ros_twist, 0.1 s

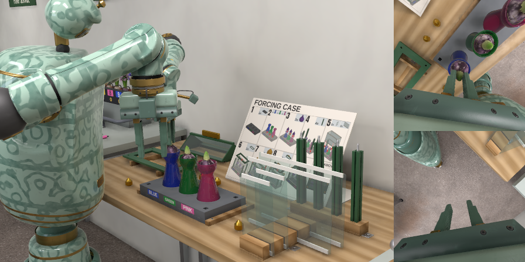R 403 -408 314, 0 0 -100, 99 10 0, 34. L 342 158 182, 0 0 -100, -26 -97 0, 17. Base. Camera 608 -1381 600, -11 96 -24, 99 10 -5

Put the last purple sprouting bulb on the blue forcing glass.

right_twist: {linear: {x: 0.000, y: 0.000, z: 0.000}, angular: {x: 0.00, y: 0.00, z: 0.00}}
right_gripper: {position: 0.034}
left_twist: {linear: {x: 0.000, y: -0.001, z: -0.036}, angular: {x: 0.00, y: 0.00, z: 0.00}}
left_gripper: {position: 0.016}
cmd_vel: {linear: {x: 0.000, y: 0.000}, angular: {z: 0.00}}
